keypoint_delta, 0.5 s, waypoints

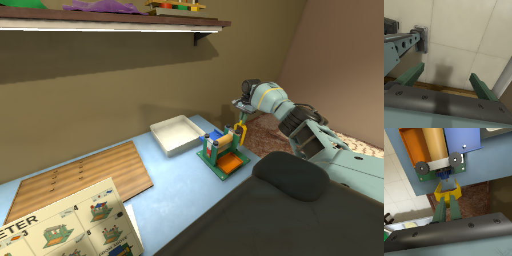R 302 421 646, 1 100 -1, -57 1 82, 10. L -259 1030 -282, 1 100 0, -83 0 -55, 110. Base. Camera 1447, 0 59 81, 100 0 0

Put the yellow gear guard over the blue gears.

R481505483493500509505500492 L500500500 B500500500
